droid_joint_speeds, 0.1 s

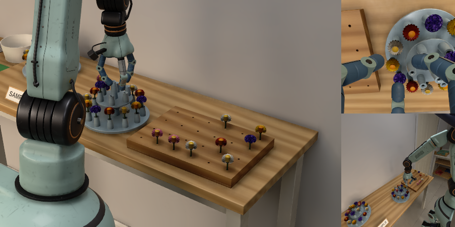R joints -21 3 122 -5 45 -32, 343 133 1013, 3 1 -100, 56 83 2, 40, tips 0 -28 147, 24 14 147, -24 14 146. Torso joints 268. Base. Camera -748 -852 1713, 70 52 -48, 59 -81 -1

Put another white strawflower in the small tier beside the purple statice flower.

[0.69, -0.12, 0.28, 0.21, -0.16, -0.95, 0.72, 0.000, 0.000, 0.000, 0.000, 0.000, 0.000, 0.000, 0.000, 0.000, 0.000, 0.000, 0.000, 0.00]
